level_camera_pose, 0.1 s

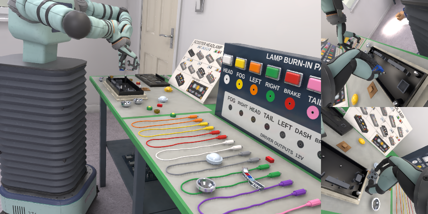R -130 251 1264, -5 100 -1, 98 5 17, 17, tips 14 18 91, 14 60 92, 5 37 56. L -185 267 1433, 0 100 0, -13 0 99, 11, tips 13 -28 104, 18 -51 105, 3 -52 105. Base. Camera 381, 2 31 95, 100 -7 0
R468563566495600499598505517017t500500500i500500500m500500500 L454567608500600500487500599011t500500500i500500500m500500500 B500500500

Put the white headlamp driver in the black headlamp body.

R467563566495600499598505517002t500503500i501496499m500500501 L454567608500600500487500599000t501485495i499510497m500505498 B501495515
